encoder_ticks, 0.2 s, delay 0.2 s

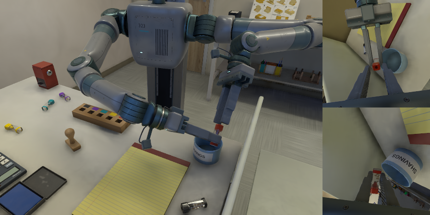R joints 76 -7 -79 57 127 -50 76, 599 360 98, -26 88 -40, -67 -46 -58, 21. L joints 125 81 -121 138 59 -59 1, 555 372 140, 70 -12 -71, -67 -46 -58, 34. Torso joints 528. Base. Camera 1122 355 531, -80 -25 -54, -30 95 1
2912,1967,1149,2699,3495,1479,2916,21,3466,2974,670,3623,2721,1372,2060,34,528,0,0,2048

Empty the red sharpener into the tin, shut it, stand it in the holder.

2912,1967,1149,2700,3495,1480,2916,0,3438,2955,663,3607,2691,1395,2079,34,528,0,0,2048
